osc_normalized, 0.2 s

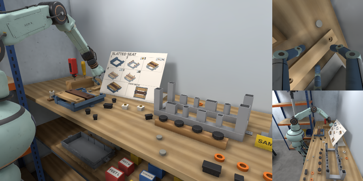R 683 226 33, 47 -2 -88, 41 -88 24, 77, tips 0 -47 146, 40 23 147, -40 23 147. Base. Camera -114 -726 354, 74 60 -30, 62 -78 -2

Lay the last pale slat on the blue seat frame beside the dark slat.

[-0.003, 0.008, 0.074, -0.012, 0.005, 0.014, -0.15, 0.000, -0.023, 0.000, 0.015, 0.010, 0.000, -0.015, 0.011, 0.000, 0.000, 0.000, 0.000]
